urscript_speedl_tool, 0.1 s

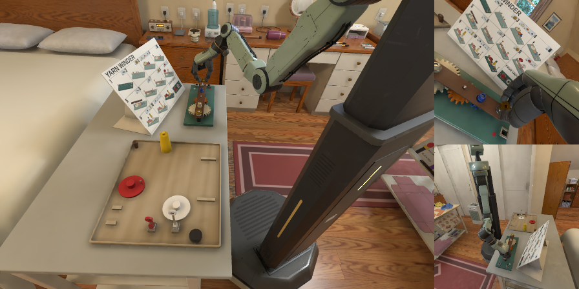R -51 534 1040, 0 100 0, -100 0 3, 18, tips 18 38 148, 30 74 149, 7 76 149, -13 52 68. Base. Camera 630, 4 70 71, 100 -5 0

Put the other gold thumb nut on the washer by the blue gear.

speedl(in_tool([-0.002, 0.000, 0.018, 0.00, 0.00, 0.00]), a=5)
rq_move(249)
set_thumb([0.000, 0.000, 0.000])
set_index([0.000, 0.000, 0.000])
set_middle([0.000, 0.000, 0.000])
set_ring([0.000, 0.000, 0.000])
set_base([0.000, 0.000, 0.00])
